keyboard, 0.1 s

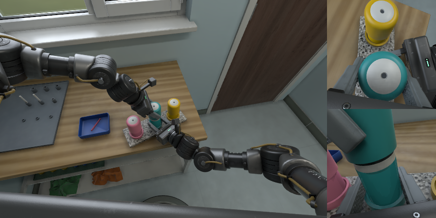R -40 643 394, -65 22 73, 75 0 67, 50. L -36 560 395, 49 85 17, 32 0 -95, 57. Base. Camera 691, 0 81 59, 100 0 0

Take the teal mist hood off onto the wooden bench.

R> r2 x10 L> a4 r19 w6 x10
